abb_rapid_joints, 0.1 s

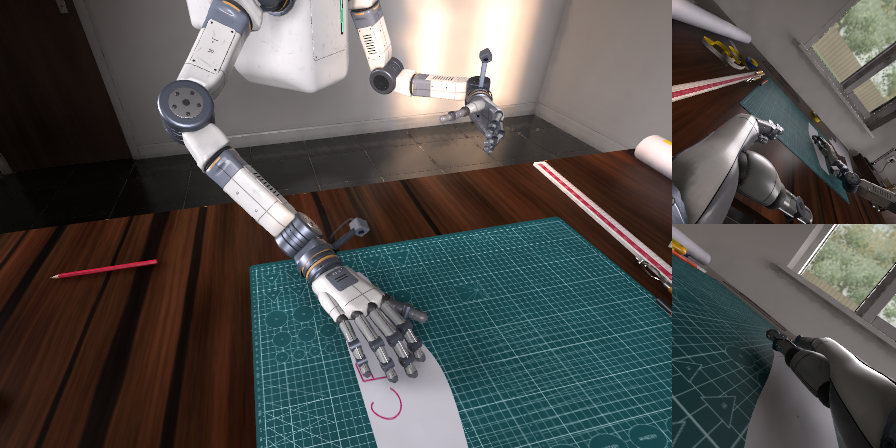R joints 9 57 -45 71 119 34 -41, 487 -458 -25, 56 -21 -80, 74 -31 60, 10, tips 69 88 87, 29 110 120, 6 117 127, -18 109 121, -42 93 104. L joints 8 17 -1 85 98 -71 5, 416 56 115, -30 -95 -11, -95 29 7, 96, tips 15 12 123, 21 -106 124, 4 -106 125, -13 -107 122, -28 -104 102. Torso joints 541. Camera 621 -765 447, -46 66 -59, 84 55 -3
T_ROB_R: MoveAbsJ [8.9,57.4,-45.4,71.5,119.3,34.1,-41.2], vmax, fine, tool0;
T_ROB_R: g_MoveTo 10.4;
T_ROB_R: Set_thumb [68.9,87.8,87.0];
T_ROB_R: Set_index [29.1,109.6,119.9];
T_ROB_R: Set_middle [5.7,116.8,126.6];
T_ROB_R: Set_ring [-18.1,109.5,120.9];
T_ROB_R: Set_little [-41.6,93.5,104.5];
T_ROB_L: MoveAbsJ [7.6,17.2,-1.1,84.9,98.3,-71.3,4.7], vmax, fine, tool0;
T_ROB_L: g_MoveTo 96.0;
T_ROB_L: Set_thumb [15.0,12.0,123.1];
T_ROB_L: Set_index [21.1,-105.6,124.2];
T_ROB_L: Set_middle [4.0,-106.2,125.3];
T_ROB_L: Set_ring [-12.6,-106.9,121.5];
T_ROB_L: Set_little [-28.1,-104.4,102.2];
Set_torso [540.5];

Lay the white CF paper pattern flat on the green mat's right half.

T_ROB_R: MoveAbsJ [8.5,58.0,-45.2,69.3,117.2,32.6,-37.9], vmax, fine, tool0;
T_ROB_R: g_MoveTo 8.8;
T_ROB_R: Set_thumb [68.9,87.1,86.7];
T_ROB_R: Set_index [29.1,109.4,120.0];
T_ROB_R: Set_middle [4.9,113.5,127.5];
T_ROB_R: Set_ring [-18.0,106.9,121.9];
T_ROB_R: Set_little [-41.7,93.5,104.4];
T_ROB_L: MoveAbsJ [7.6,17.2,-1.1,84.9,98.2,-71.3,4.7], vmax, fine, tool0;
